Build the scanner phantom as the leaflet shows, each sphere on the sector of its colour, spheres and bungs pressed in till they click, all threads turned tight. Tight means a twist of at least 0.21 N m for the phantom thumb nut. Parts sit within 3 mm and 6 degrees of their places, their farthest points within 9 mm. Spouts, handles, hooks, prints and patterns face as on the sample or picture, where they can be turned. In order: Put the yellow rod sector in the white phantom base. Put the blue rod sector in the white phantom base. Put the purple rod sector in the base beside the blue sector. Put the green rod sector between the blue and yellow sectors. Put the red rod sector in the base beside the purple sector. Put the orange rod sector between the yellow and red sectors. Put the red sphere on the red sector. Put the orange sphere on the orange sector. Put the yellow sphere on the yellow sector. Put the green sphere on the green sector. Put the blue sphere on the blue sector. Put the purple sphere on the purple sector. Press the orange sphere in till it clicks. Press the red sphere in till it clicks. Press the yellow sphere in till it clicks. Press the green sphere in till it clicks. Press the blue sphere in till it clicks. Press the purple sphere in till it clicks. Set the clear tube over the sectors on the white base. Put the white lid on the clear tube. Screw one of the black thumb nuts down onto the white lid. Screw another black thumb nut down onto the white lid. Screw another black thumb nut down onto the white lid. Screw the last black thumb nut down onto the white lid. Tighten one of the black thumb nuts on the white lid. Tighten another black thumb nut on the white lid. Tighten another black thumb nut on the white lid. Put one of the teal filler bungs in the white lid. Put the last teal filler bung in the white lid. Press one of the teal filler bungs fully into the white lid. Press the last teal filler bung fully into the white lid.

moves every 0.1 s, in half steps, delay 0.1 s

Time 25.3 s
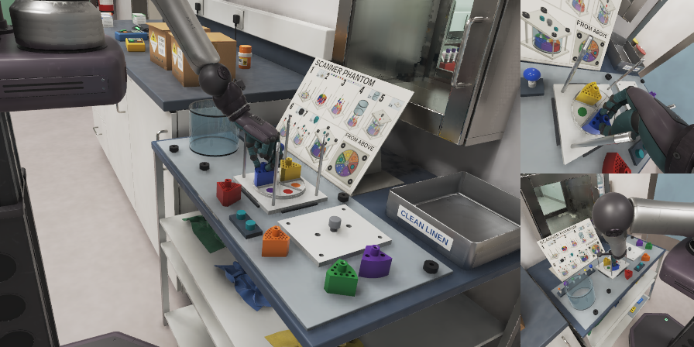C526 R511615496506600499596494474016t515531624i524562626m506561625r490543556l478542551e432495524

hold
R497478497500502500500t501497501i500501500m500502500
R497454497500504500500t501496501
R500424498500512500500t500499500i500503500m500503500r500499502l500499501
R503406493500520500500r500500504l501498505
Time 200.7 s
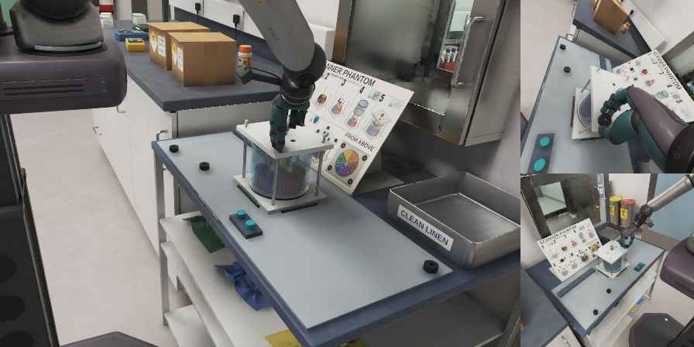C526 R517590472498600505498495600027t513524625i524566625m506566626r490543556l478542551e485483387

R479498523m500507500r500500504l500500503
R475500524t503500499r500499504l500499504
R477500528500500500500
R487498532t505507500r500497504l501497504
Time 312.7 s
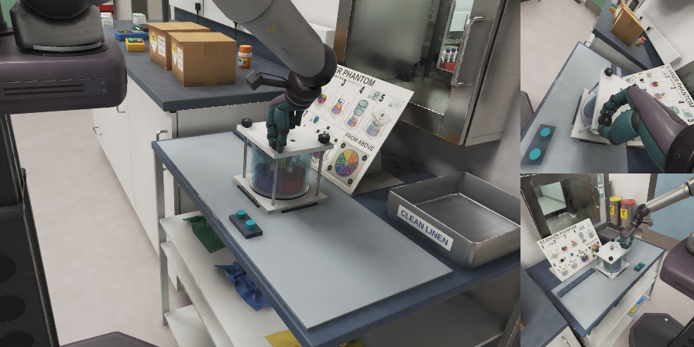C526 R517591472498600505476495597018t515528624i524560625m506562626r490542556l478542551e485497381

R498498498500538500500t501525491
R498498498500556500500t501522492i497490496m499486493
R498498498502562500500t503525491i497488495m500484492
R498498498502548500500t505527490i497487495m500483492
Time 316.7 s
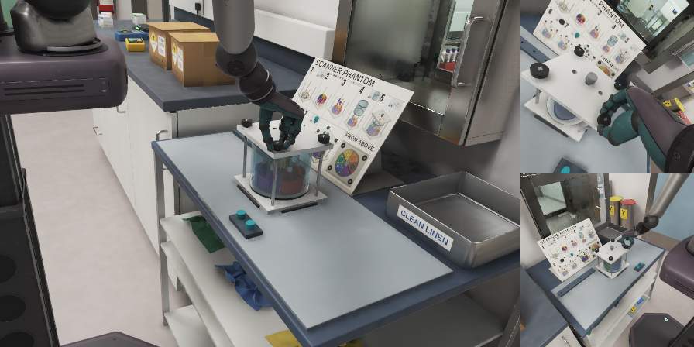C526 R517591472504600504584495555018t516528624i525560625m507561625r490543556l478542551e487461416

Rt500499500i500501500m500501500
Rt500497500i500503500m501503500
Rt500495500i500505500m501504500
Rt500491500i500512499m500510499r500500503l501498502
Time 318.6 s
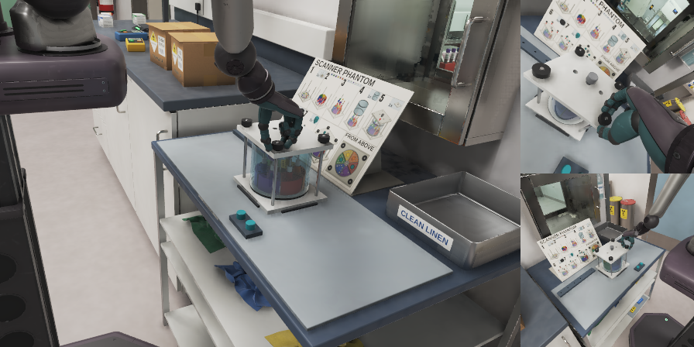C526 R517591471504600504584495555025t516527625i524566626m506567625r490541566l479539560e487461415

Rt499505500i500499500m500498500
Rt500510497i499494498m500496498r500500499l500500499
Rt502521492i498489496m500491496r500500497l500500497
Rt503529488i498484495m499486494
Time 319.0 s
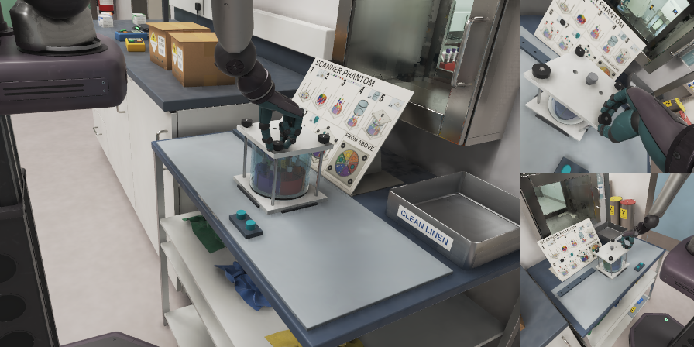C526 R517591471504600504584495555020t515530624i524564625m506565625r490541565l479539558e487461415

Ri498485495r500500497l501500497
Rt503528489i498484495m500486494r500500497
Rl501501498
Rr500500497l500501498
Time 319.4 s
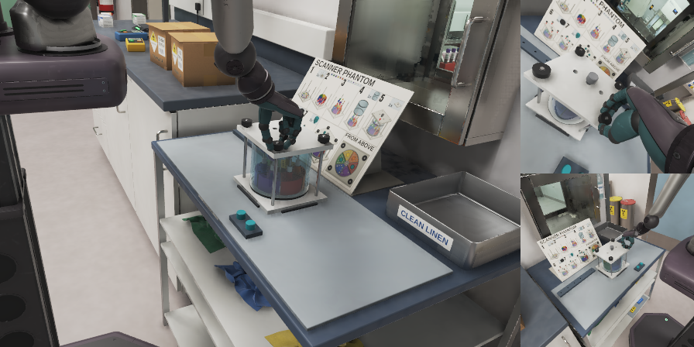C526 R517591471504600504584495555018t516530624i525563626m507564625r491540561l479540554e487461415

hold
R498498500500502500500r500500497l500500498
R496500501500518500500
R496500501500536500500r499501498l500501498
R496498501500550498500
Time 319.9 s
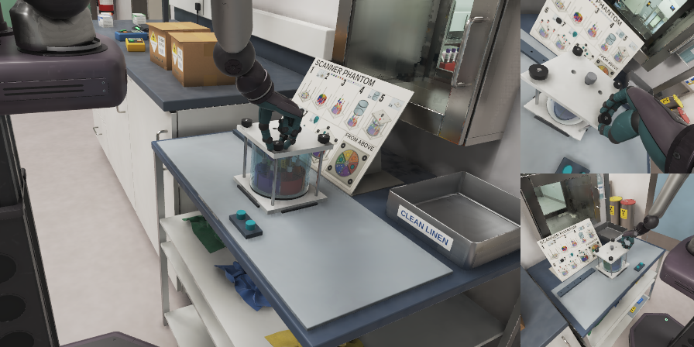C526 R517591472504600504589495546018t514530624i525562625m507564625r490541558l479540552e488460419

R498498500500550498500
R498498498498536498500t508529489r500501499l500501499
R500498498498518500500
Rt511528489i496487495m498485494r500501499
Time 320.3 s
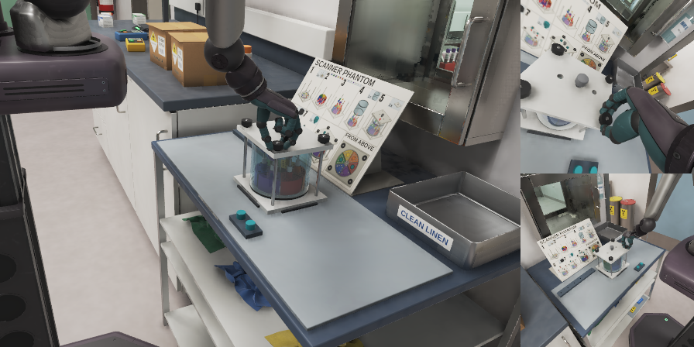C526 R517591472505600502597495525017t510531624i526561625m507565625r490542557l478542551e489459428

R499498496500502500500
Rt512529489r500501499
hold
R499498496500504500500t513529488i496486494
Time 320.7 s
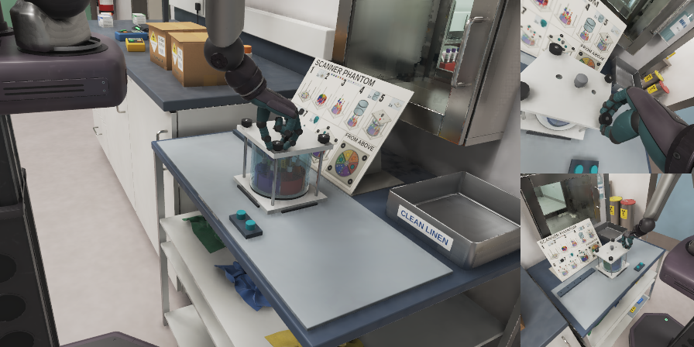C526 R517591472505600502597495524018t511531624i525562625m505564625r490543556l478542551e489459428

R500498498500516500500
R500498498500528500500e505504523
R500498500500538500500
R500498498500540500500
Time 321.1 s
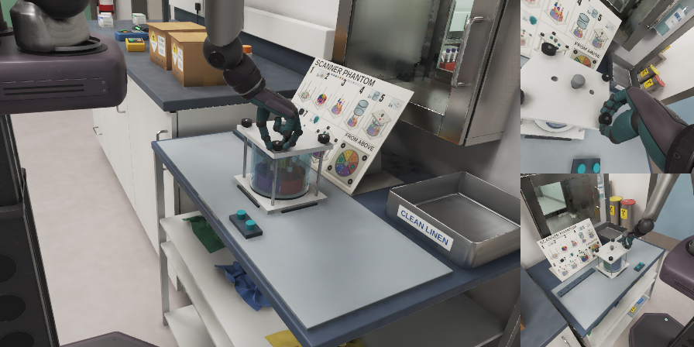C526 R517591472505600501599495511018t513531624i524563625m505564625r490543556l478542551e490459432

R498498498500528500500
hold
R498498498500506500500t514529488i497484494m500487494
hold
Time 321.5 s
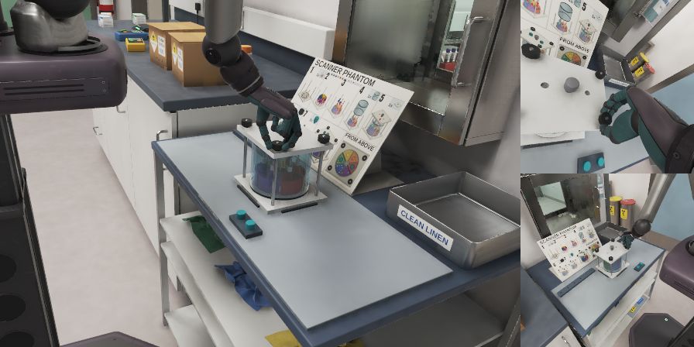C526 R517591472505600501600495499018t512531624i524563625m506564625r490543556l478542551e490460435

hold
R500498500500516500500
R500498500500530498500t515529488i497483494
R500498500500540498500
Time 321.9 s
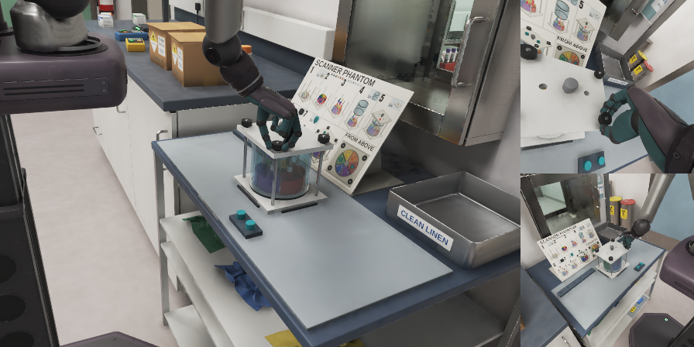C526 R517591472505600500599495491018t511531624i525563625m506564625r490543556l478542551e490460437

R500498500500540500500t517530487i496484494
R500498500500530500500
hold
hold
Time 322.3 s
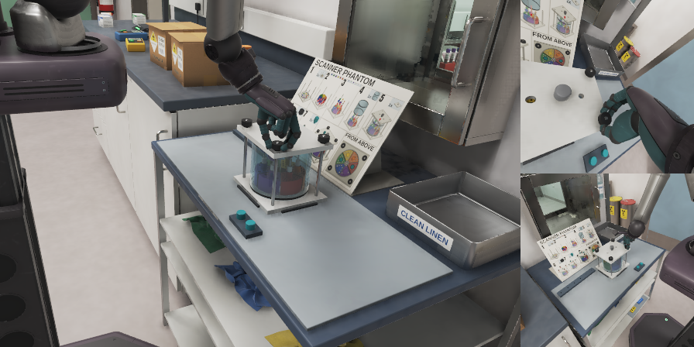C526 R517591472505600499596495474018t511531624i524562625m506564625r490543556l478542551e491460441

hold
R500498500500518500500
R500498500500532500500e507510513
R500498502500542500500
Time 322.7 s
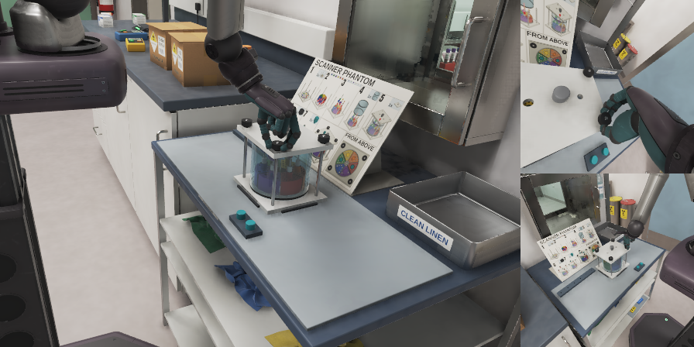C526 R517591472505600499594495466018t511531624i524563625m506564625r490543556l478542551e491461443

R500498502502540500500
R498498500502530500500
hold
hold
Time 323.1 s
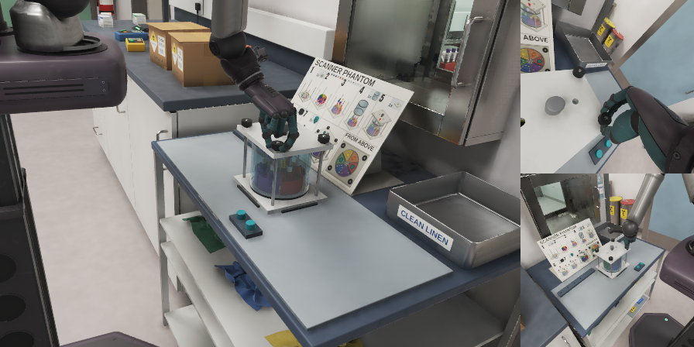C526 R517591472505600498586495450018t510531624i524563625m506564625r490543556l478542551e492462445

hold
Rt515523492i497487496m499489496
Rt506508499i499496499m500496499
Rt500499500i500501500m500501500
Rt501497500i500503500m500503500
Rt502495500i500505500m500505500
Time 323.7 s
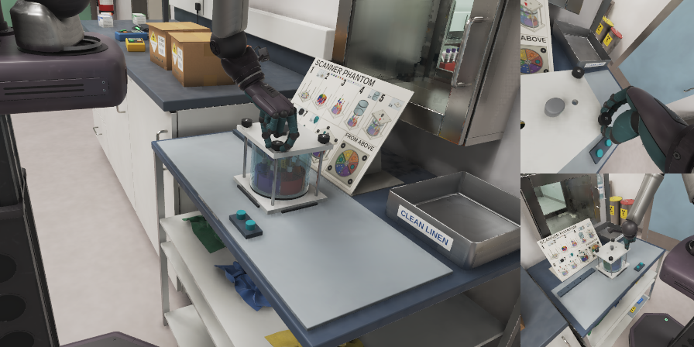C526 R517591472505600498586495449022t508528624i524565626m506566625r490543556l478542551e492462445

Rt504490500i500509500m500509500r500498504l500498504
R500500498t504493500i500507500m500506500r500499504l500499503
Rt504497500i500503500m500502500r500498507l501498506
Rl500500503
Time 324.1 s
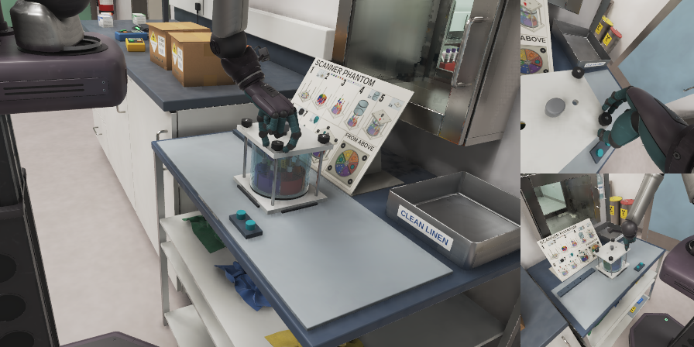C526 R517591472505600498586495449038t513521624i524573626m506573625r490541561l478540555e492462445

Rr500499504l500500503
Rt502501501r500500502l500500502
Rr500500502
hold
Rt502501500r500500501l501500501
R498498500
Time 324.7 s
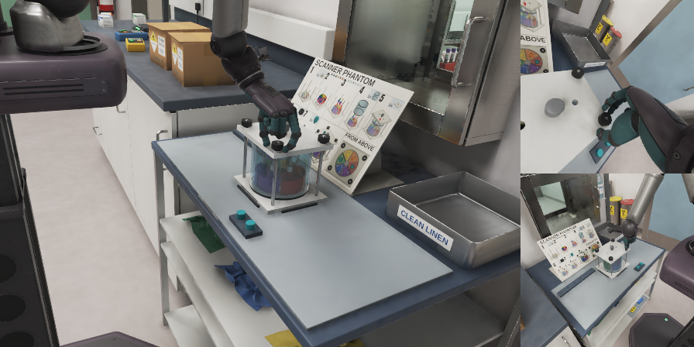C526 R517591472505600499586495449036t515521625i524572625m506573625r490540566l479540559e492462445

R498482498500496498500
R498462500500490498500l500499501
R499444504500476500500t499500500
R501442514500462500500
R507454541500444500500
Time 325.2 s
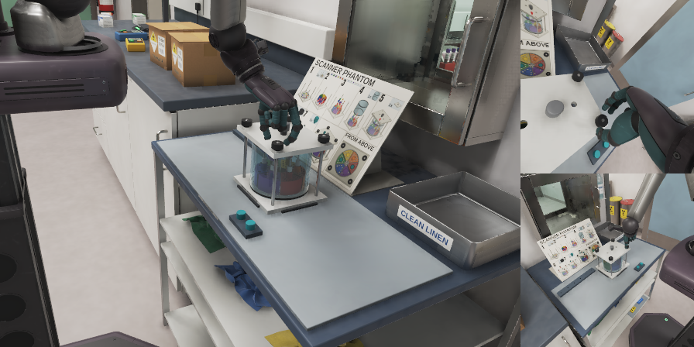C526 R517584473505600499590495457036t516522625i524572625m506573625r490540566l479539560e486454442

R514472571500434500500
R517484595500426500500e495496497
R519490602500422500500
R519490604500422500500
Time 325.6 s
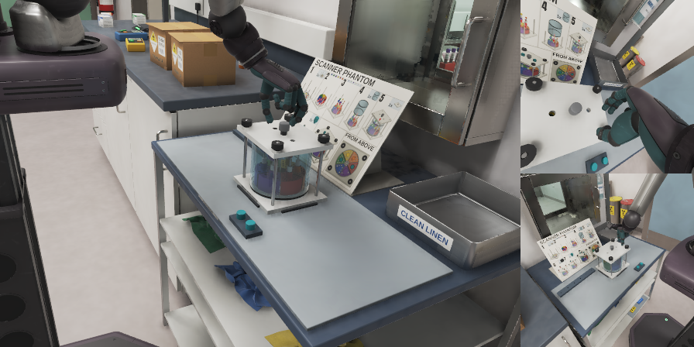C526 R519579486505600501600495497036t515522625i524572625m506573625r490540566l479539560e484452441

R519490604502420500500
R520490606502420500500
R519492604502422500500
R519498596502424500500
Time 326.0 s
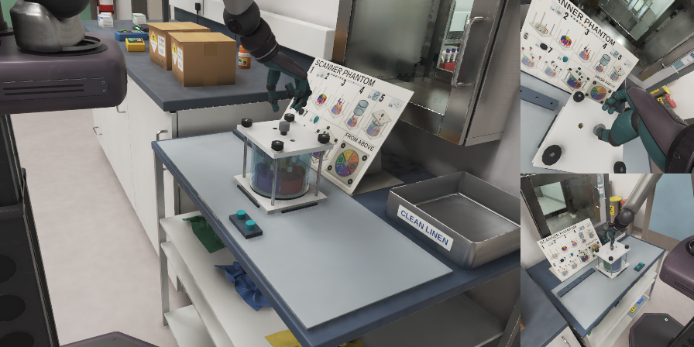C526 R523578505504600503589495545036t515522625i524572625m506573625r490540566l479539560e485453443

R516508582502426500500
R511526557502436500500
R507540531502446500500
R503542512502462500500
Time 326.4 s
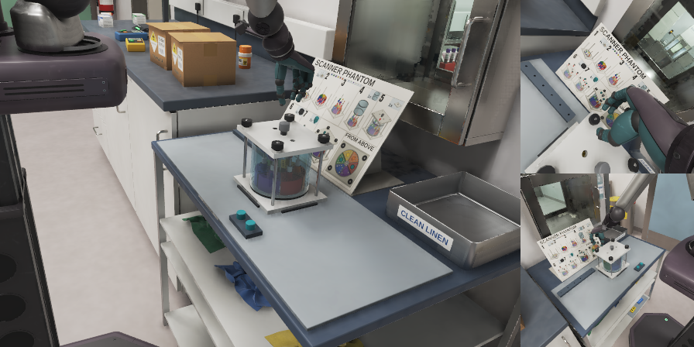C526 R525580519503600504562495578036t515522625i524572625m506573625r490540566l479539560e491461443

R500534502502474500500
R500518498502486500500
hold
R500500498
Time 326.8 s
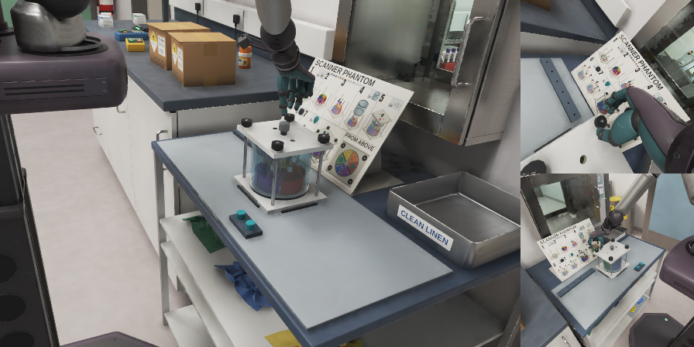C526 R526586520502600505549494587036t515522625i524572625m506573625r490540566l479539560e496467439

hold
hold
hold
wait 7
R500510498
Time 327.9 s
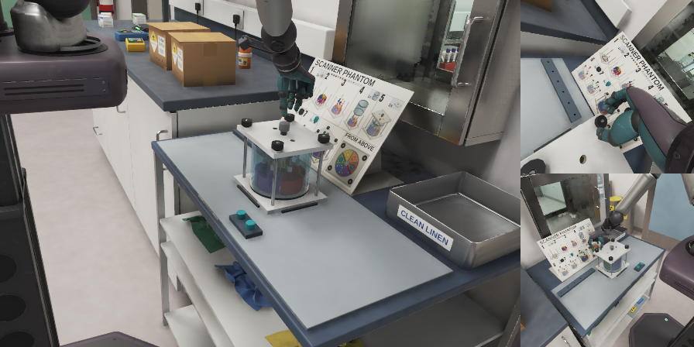C526 R526586520502600505549494587036t515522625i524572625m506573625r490540566l479539560e496467439

R500522498
R500528498
R502524498
R499514496
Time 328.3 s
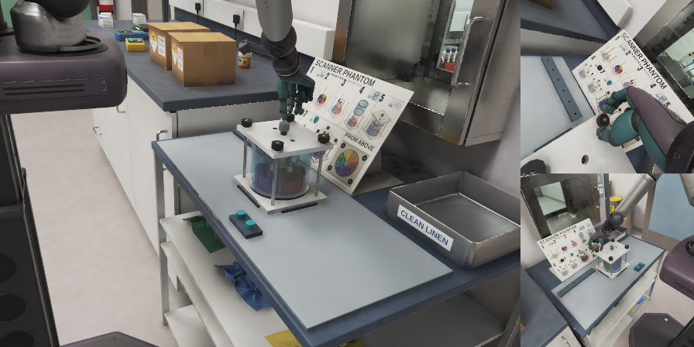C526 R526590520502600505549494587036t515522625i524572625m506573625r490540566l479539560e498471438

hold
hold
Rt500505500i500495500m500495500
Rt500505500
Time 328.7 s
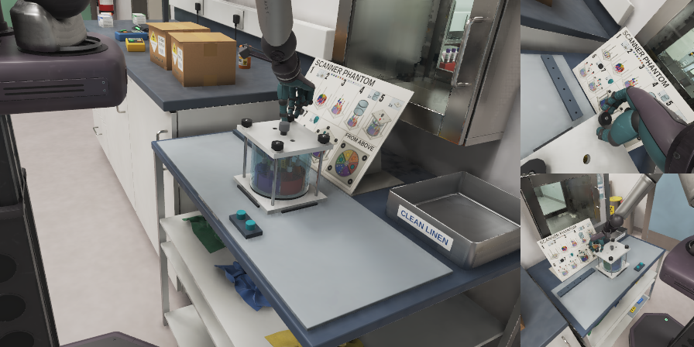C526 R526591520502600505549494587034t515523625i524571626m506571625r490540566l479539560e498472438

Rt500506500i500494500m500495500
R498502500500500500500t500506500i500494500m500495500
Rt500506500i500494500m500495500
Rt500506500i500499500m500499500
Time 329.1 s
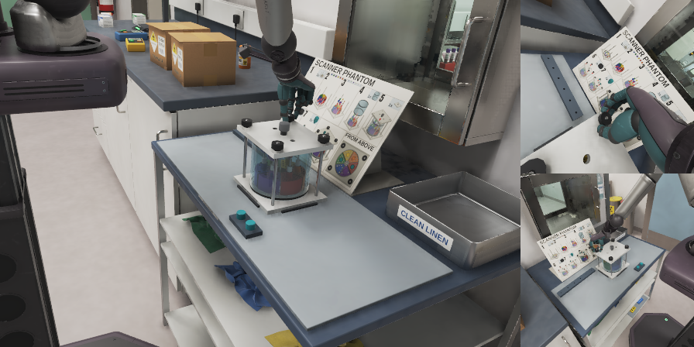C526 R526591520502600505549495587022t515528625i524564626m506566626r490540566l479539560e498472439

Rt500506498i499496499m500497499
R498502498t501517494i498491497m500492496r500501498l500501498
Rt502526490i498485495m500486494r500500497l501500497
Rt503529488i498484494m499485493r500500497l501500497
Rm499485494r500500497l501500497
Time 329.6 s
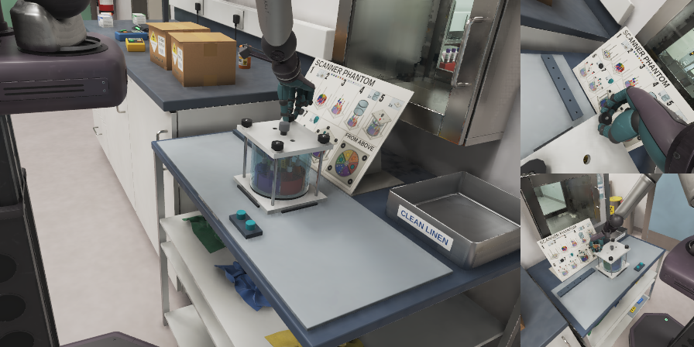C526 R526591520502600505549495587019t515531624i524563625m507565625r490540564l479539558e498472439

Rr500500497
Rt502521493i498489497m500489496r500500497l500500498
Rt501520493m500490496r500500497l500500498
Rt501521493m500489496l500501498
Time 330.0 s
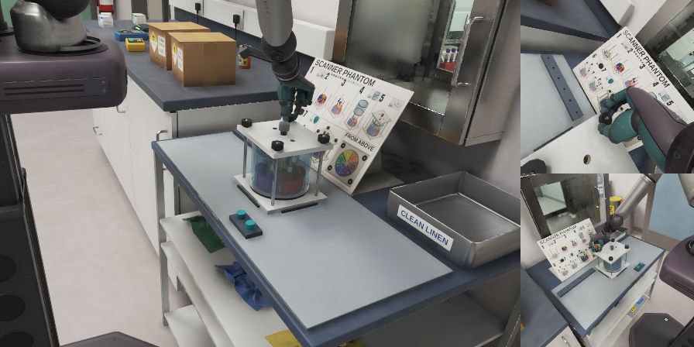C526 R526591520502600505549495587018t516531624i524563625m506565625r490540560l479539555e498472439

Rt501520493m500490496r500501497l500501498
R498500498500512500500t501521493i498488496m500489496l500501498e501500504
R498500500500532500500t502524491i498487495m499488495
R498500500500552500500t502527489i497486495m499486494r499501499l500501499
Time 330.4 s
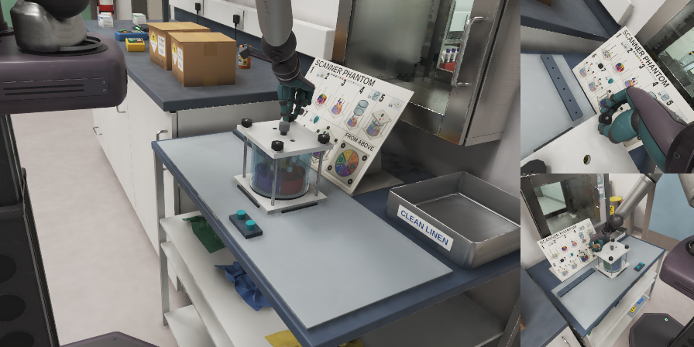C526 R526591520502600505553494585018t515531624i524563625m507565625r491541557l479540552e498472439

R498500498500562500500t503520493i498490497m499489496
R499500496500552500500t506523492i498490497m499487495r499502499l500501499
R501500496500532498500t509526491i498489496m499485494
Rt511529489i497488496m499483493e500502508
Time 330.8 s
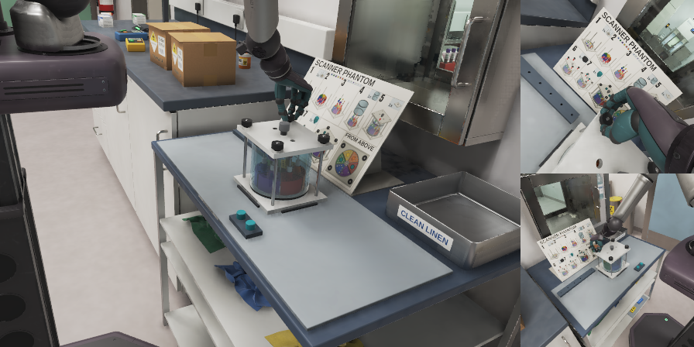C526 R526591520503600505577495564018t509531624i524561625m506566626r490542556l478542551e497470446

hold
Rt512528489
Ri497487495
R501500496500508500500
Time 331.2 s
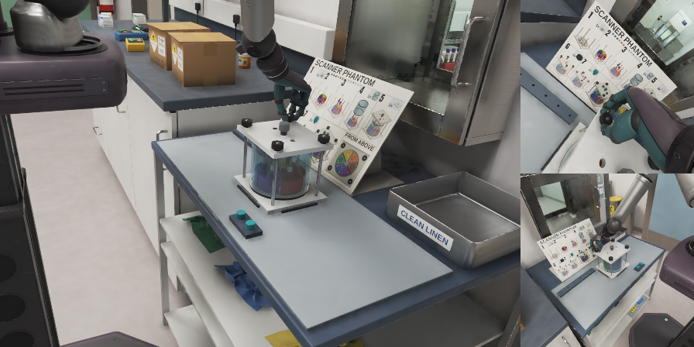C526 R526591520504600504579494561017t510532624i524561625m506566626r490543556l478542551e497470447

R501498496500522500500t513528489
R501498496500534500500
R501498496500542500500t514528489
R501498496500536500500t516528488m500483492
